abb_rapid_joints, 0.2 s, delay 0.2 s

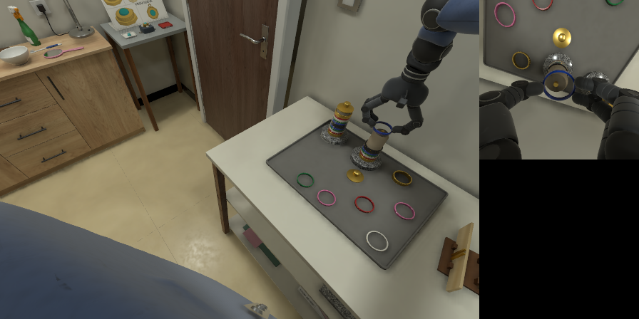R joints 108 8 -117 79 -71 21 66, 863 51 177, 1 -2 -100, -8 100 -2, 48, tips 0 -37 161, 15 34 161, -15 34 161. Torso joints 692. Camera 117 46 703, 49 41 -77, 64 -77 -1
MoveAbsJ [108.2,7.8,-116.6,79.3,-70.6,21.0,66.3], vmax, fine, tool0;
g_MoveTo 48.5;
Set_thumb [0.0,-36.9,160.9];
Set_index [15.2,34.0,160.5];
Set_middle [-15.2,34.0,160.5];
Set_torso [692.1];

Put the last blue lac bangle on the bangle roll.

MoveAbsJ [108.1,8.0,-116.9,79.0,-70.7,20.9,65.6], vmax, fine, tool0;
g_MoveTo 33.8;
Set_thumb [0.0,-26.4,156.7];
Set_index [15.2,25.7,157.9];
Set_middle [-15.2,25.0,157.5];
